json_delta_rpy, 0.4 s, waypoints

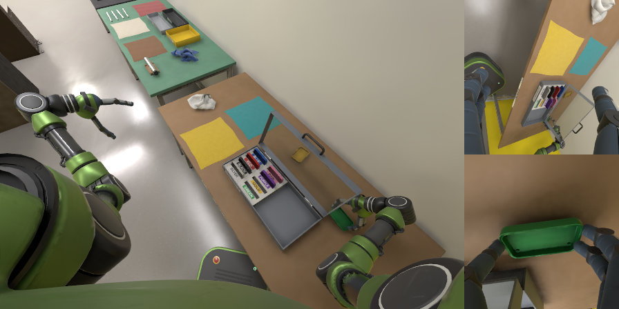R 408 -439 875, -17 16 -97, -77 -64 3, 91, tips 0 -55 146, 12 57 147, -12 49 147. L 525 552 1183, 31 -45 -84, 78 -39 49, 126, tips 0 75 145, 12 -74 147, -12 -74 147. Base. Camera 102 14 1749, 52 10 -85, 19 -98 0

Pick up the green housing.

{"right": {"position": {"x": 14.1, "y": -35.9, "z": 60.7}, "rotation": {"roll": -4.7, "pitch": -10.7, "yaw": 1.8}, "grip": 0.60, "thumb": {"thumb_x": 0.0, "thumb_y": 10.0, "thumb_z": 0.0}, "index": {"index_x": 0.0, "index_y": -14.0, "index_z": 0.0}, "middle": {"middle_x": 0.0, "middle_y": -1.8, "middle_z": -0.2}}, "left": {"position": {"x": -0.1, "y": 0.2, "z": 0.0}, "rotation": {"roll": -0.1, "pitch": 0.0, "yaw": 0.0}}, "base": {"forward": 0.0, "left": -0.1, "turn_left": 0.0}}
